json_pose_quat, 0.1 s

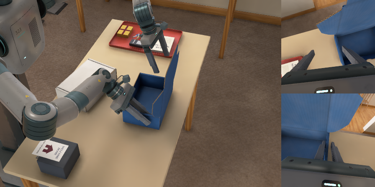R 710 -130 54, 75 -1 -66, -1 -100 0, 24. L 685 166 123, 34 0 -94, -11 -99 -4, 118. Base. Camera 967 -1016 1106, -22 68 -70, 95 30 -1
{"right": {"position": [0.710, -0.130, 0.054], "rotation": [0.003, 0.910, -0.004, 0.414], "gripper": 0.024}, "left": {"position": [0.685, 0.166, 0.123], "rotation": [0.010, -0.983, 0.059, -0.172], "gripper": 0.118}, "base": [0.000, 0.000, 0.000]}

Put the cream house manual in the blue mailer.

{"right": {"position": [0.688, -0.138, 0.099], "rotation": [-0.002, 0.958, 0.027, 0.286]}, "left": {"position": [0.662, 0.231, 0.136], "rotation": [0.007, -0.982, 0.170, -0.083], "gripper": 0.128}}
